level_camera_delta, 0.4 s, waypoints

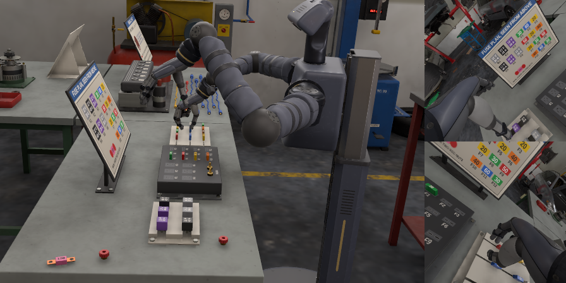R -71 654 1924, 0 100 0, -100 0 -4, 22, tips 15 28 124, 24 65 125, 6 65 125, -10 40 65, -21 40 59. L -114 407 1413, 0 100 0, 98 0 -17, 96, tips 15 12 123, 21 -106 124, 4 -106 125, -13 -107 122, -28 -104 102. Base. Camera 1554, 2 35 94, 100 -5 0

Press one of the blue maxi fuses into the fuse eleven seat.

R512506559500499500499t499500500i500500500m500500500r500500499l500500500 L500500500500500500500
